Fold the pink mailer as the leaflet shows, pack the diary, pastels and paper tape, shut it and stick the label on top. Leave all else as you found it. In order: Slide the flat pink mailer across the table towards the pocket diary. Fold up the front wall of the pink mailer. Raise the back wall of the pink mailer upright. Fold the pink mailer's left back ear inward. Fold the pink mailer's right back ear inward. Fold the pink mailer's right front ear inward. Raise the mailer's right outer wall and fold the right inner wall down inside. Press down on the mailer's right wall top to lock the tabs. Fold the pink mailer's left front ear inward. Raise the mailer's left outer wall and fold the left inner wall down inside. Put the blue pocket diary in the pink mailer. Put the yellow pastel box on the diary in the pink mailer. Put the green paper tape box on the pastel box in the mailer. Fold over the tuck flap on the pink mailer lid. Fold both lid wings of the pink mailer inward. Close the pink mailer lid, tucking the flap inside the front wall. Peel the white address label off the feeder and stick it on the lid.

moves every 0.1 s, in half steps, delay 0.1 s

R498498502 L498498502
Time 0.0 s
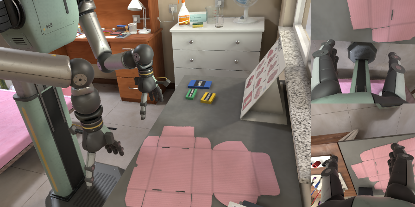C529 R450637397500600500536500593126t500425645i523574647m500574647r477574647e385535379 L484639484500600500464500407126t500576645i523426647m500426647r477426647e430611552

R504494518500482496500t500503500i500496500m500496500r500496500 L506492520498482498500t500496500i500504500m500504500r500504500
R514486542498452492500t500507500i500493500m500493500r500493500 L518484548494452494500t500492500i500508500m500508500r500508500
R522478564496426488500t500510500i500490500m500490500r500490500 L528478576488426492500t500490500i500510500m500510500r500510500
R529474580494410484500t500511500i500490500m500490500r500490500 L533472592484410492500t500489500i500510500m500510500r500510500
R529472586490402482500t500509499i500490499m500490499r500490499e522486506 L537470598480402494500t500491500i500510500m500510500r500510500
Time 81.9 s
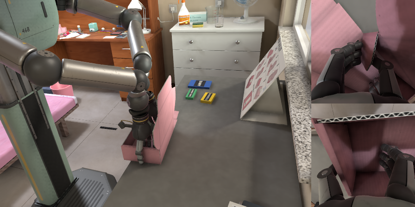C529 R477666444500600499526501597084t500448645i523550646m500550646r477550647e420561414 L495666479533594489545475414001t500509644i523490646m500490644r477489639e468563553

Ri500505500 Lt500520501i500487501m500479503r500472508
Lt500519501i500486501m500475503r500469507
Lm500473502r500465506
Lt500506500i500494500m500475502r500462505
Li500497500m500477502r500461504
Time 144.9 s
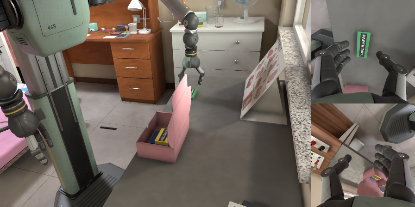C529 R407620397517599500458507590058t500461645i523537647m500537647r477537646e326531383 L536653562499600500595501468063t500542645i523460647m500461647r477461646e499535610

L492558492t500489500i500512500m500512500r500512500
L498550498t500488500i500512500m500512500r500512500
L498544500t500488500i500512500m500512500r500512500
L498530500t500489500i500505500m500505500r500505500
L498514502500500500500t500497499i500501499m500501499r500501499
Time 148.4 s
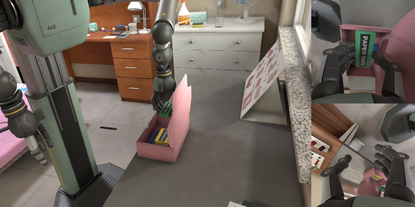C529 R407621396517599500458507590058t500461645i523537647m500537647r477537646e326531383 L500639476500600501594501467037t500529645i523474647m500474646r477474647e513535540

L486502452
L494500482
L498498500
hold
hold
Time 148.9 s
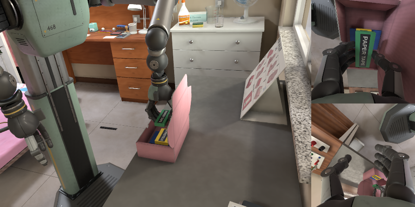C529 R407620396517599500458507590058t500461645i523537647m500537647r477537646e326531383 L496639464500600501594500467037t500529645i523474647m500474646r477474647e510537529

L496516498
L492534496
L492540498
L498536502
L500532504
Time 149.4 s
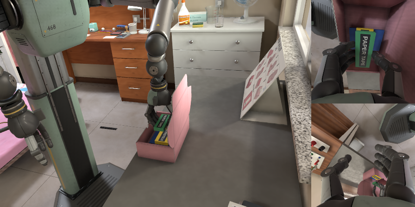C529 R407621396517599500458507590058t500461645i523537647m500537647r477537646e326531383 L495645463500600500594500467037t500529645i523474647m500474646r477474647e509541528

L500528502
L498526502
L498526502
L500524504
L500524504
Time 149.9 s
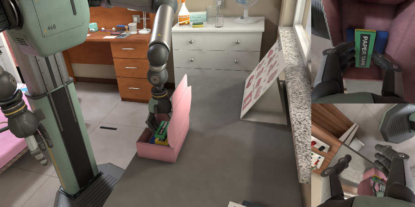C529 R407620397517599500458507590058t500461645i523537647m500537647r477537646e326531383 L495654463500600500594500467037t500529645i523474647m500474646r477474647e507546526

L500520502
L498516502
hold
L500500502
hold
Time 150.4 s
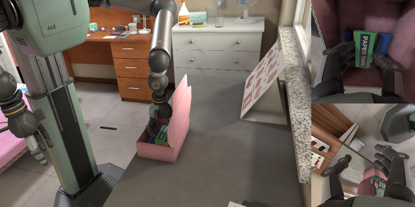C529 R407620396517599500458507590058t500461645i523537647m500537647r477537646e326531383 L495659463500600500594500467037t500529645i523474647m500474646r477475647e506549526

hold
R500498502498490500500t500502500i500498500m500498500r500498500 Lt500492498i500505499m500505499r500505499
R500498500496480500500t500505500i500495500m500495500r500495500 Lt500497500i500502500m500502500r500502500
R500498500496474500500t500509500i500491500m500491500r500491500 Lt500501500i500499500m500499500r500499500
R498500500496474500500t500511500i500489500m500489500r500489500
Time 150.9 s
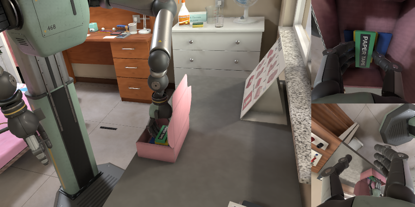C529 R407620396517599500449509586053t500463645i523534647m500534647r477534647e326531383 L495659463500600500594500467038t500530645i523474647m500474647r477474647e506549526

R498500500496476500500t500512500i500488500m500488500r500489500 L500498504t500501500i500499500m500499500r500499500
R500498500496482500500t500504499i500498500m500498500r500498500 L500492504i500499500m500499500r500499500
R500498500496490500500t500513496i500493498m500494498r500494498 L500474502t500503500i500497500m500497500r500497500
R500498502498496500500t500502500i500498500m500498500r500498500 L498454502t500507500i500492500m500493500r500493500
Rt500502500i500498500m500499500r500499500 L496440502t500509500i500491500m500491500r500491500
